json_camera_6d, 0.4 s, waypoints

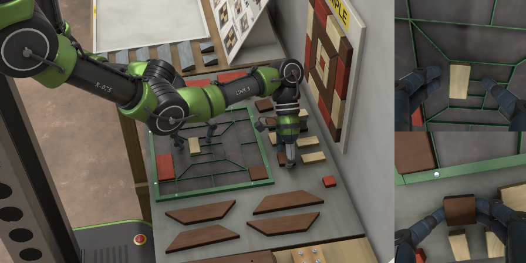R 240 66 1476, 8 72 69, -7 -69 72, 40, tips 0 -28 145, 12 29 146, -12 29 146. L -9 26 1535, 9 77 64, 99 -14 3, 59, tips 0 40 145, 12 -35 146, -12 -36 147. Base. Camera 1107, -8 -72 -69
{"right": {"position": [0.240, 0.066, 1.476], "rotation": [-0.995, 0.101, 0.006, -0.066, -0.687, 0.724], "gripper": 0.040, "thumb": [0.000, -0.028, 0.145], "index": [0.012, 0.029, 0.146], "middle": [-0.012, 0.029, 0.146]}, "left": {"position": [-0.009, 0.026, 1.535], "rotation": [-0.113, -0.628, 0.770, 0.990, -0.141, 0.030], "gripper": 0.059, "thumb": [0.000, 0.040, 0.145], "index": [0.012, -0.035, 0.146], "middle": [-0.012, -0.036, 0.147]}, "base": [0.000, 0.000, 0.000]}

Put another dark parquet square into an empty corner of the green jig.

{"right": {"position": [0.239, 0.063, 1.474], "rotation": [-0.995, 0.101, 0.006, -0.066, -0.687, 0.724], "gripper": 0.025, "thumb": [0.000, -0.019, 0.143], "index": [0.012, 0.021, 0.145], "middle": [-0.012, 0.021, 0.145]}, "left": {"position": [-0.010, 0.023, 1.534], "rotation": [-0.113, -0.628, 0.770, 0.990, -0.140, 0.031], "gripper": 0.054, "thumb": [0.000, 0.035, 0.145], "index": [0.012, -0.035, 0.146], "middle": [-0.012, -0.036, 0.147]}, "base": [0.000, 0.000, 0.000]}
